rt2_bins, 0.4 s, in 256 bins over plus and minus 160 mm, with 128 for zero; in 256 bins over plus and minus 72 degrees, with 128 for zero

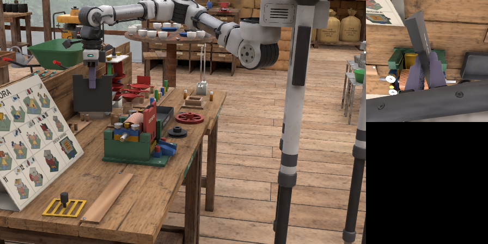R 782 88 1025, 1 0 -100, 28 -96 0, 10. Base. Camera 191 1586 1399, 17 -94 -30, -98 -19 2

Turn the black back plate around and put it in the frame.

0 95 137 142 127 128 184 255 128 128 128
